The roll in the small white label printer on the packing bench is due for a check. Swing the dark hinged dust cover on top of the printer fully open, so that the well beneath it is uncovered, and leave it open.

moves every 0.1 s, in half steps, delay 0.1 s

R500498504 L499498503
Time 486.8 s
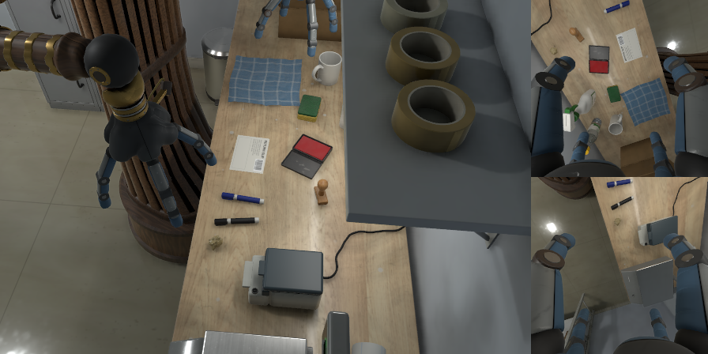C552 R454698404512599496541491409196t500390679i609500679m500609679r391500679e351641449 L529711545493599487405490471196t500610679i610500679m500390679r390500679e434668547

R500500504 L500502504
R499508503e504514498 L500512504e498512501
R499520503e502528499 L500522504e498524501
R500532504e502536499 L499532503e498534501
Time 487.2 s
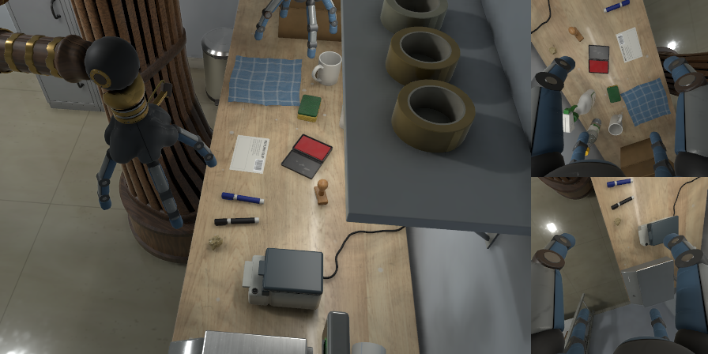C552 R454700404512599496541492409196t500390679i609500679m500609679r391500679e351642449 L529713545493599487405490471196t500610679i610500679m500390679r390500679e434669547

R499542503e502542499 L499542503e496540502
R499544503e502546499 L499546503e496542502
R498538505e502544499 L499540503e498540501
R498536505e502540499 L499536503e498538501
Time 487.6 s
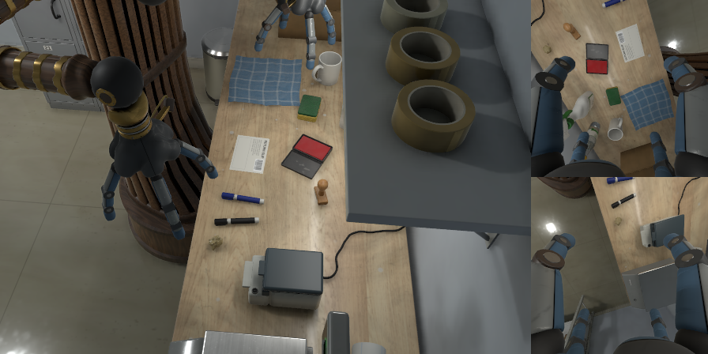C552 R454710404512599496541492409196t500390679i609500679m500609679r391500679e351651449 L529722545493599487405490471196t500610679i610500679m500390679r390500679e434678548

R500532504e504538498 L498534505e498536501
R499534503e504540498 L498536505e498536501
R499534503e504540498 L499534503e500536500
R499534503e504538498 L499534503e500536500
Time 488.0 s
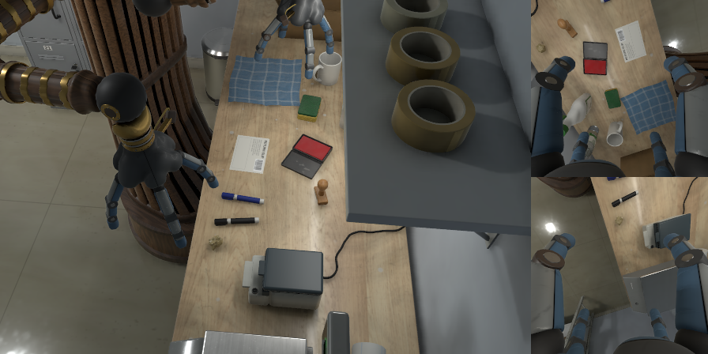C552 R453718404512599496541492409196t500390679i609500679m500609679r391500679e351659449 L529731545493599487405490471196t500610679i610500679m500390679r390500679e433686548

R500534504e504540498 L499536503e500538500
R500538504e502542499 L500538504e500540500
R500538504e502542499 L500538504e500540500
R499536503e502542499 L499538503e498538501
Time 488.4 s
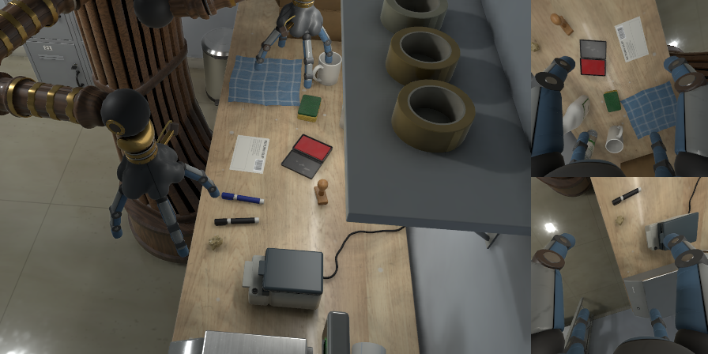C552 R454727404512599496541492409196t500390679i609500679m500609679r391500679e351668449 L529739545493599487405490471196t500610679i610500679m500390679r390500679e433695548

R499532503e504540498 L499534503e498536501
R499530503e504538498 L499532503e500534500
R500532504e502538499 L500534504e500536500
R500534504e502538499 L500536504e500536500
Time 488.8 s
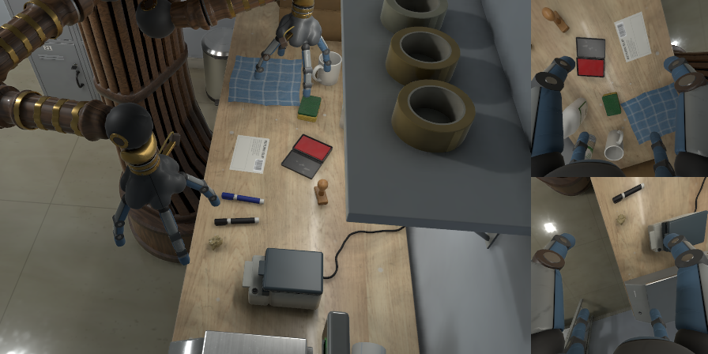C552 R454735404512599496541492409196t500390679i609500679m500609679r391500679e351676449 L529747545493599487405490471196t500610679i610500679m500390679r390500679e433703548

R499534503e502538499 L499534503e500536500
R499530503e502538499 L499530503e499534498
R499520503e504534498 L499522503e501528497
R500508504 L499510503e499516498
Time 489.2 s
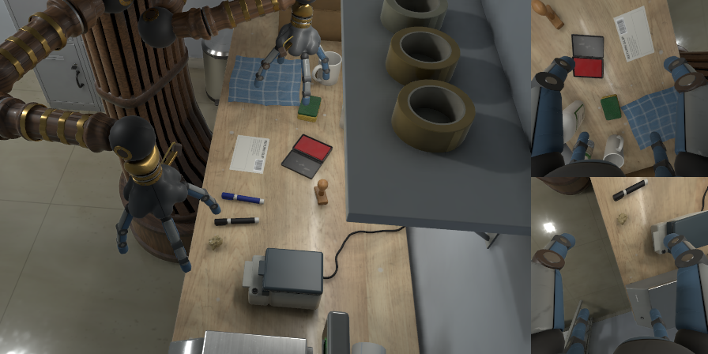C552 R454742404512599496541492409196t500390679i609500679m500609679r391500679e351684449 L529755545493599487405490471196t500610679i610500679m500390679r390500679e433711548

R500500504
hold
L500502504
hold
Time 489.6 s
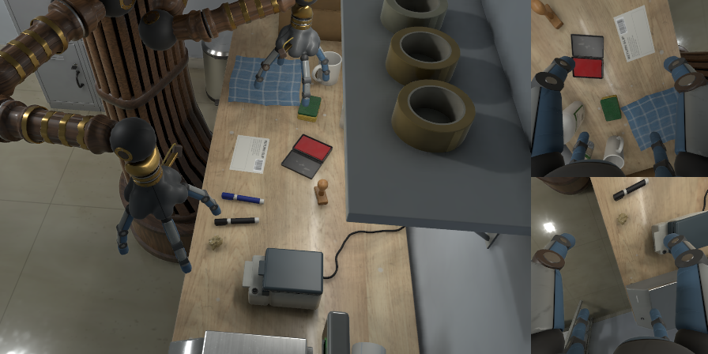C552 R454743404512599496541492409196t500390679i609500679m500609679r391500679e351686449 L529755545493599487405490471196t500610679i610500679m500390679r390500679e434713547

hold
R501500502499500498500 L499498498e497492499
R500500500498502496500 L498496490497502499500e490480498
R503500497495504493500 L497494473496502495500e486494504
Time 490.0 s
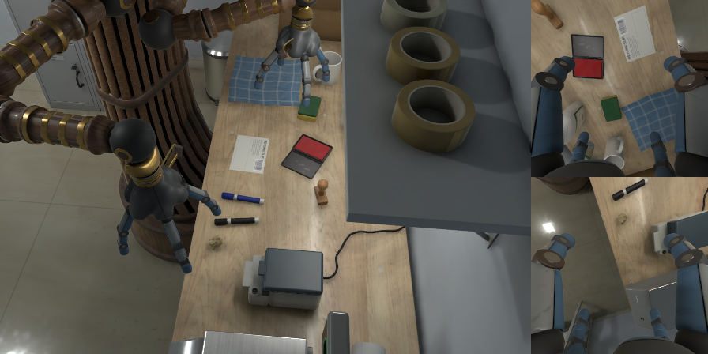C552 R454743404512599496541491409196t500390679i609500679m500609679r391500679e351687449 L529755544493599487405490471196t500610679i610500679m500390679r390500679e434712547

R506500493493504490500 L496492456495502493500e486508508
R508502488492506486500 L494490437492504492500
R510504483489508481500 L494486420490506491500
R512506482489510479500 L492484407487508490500
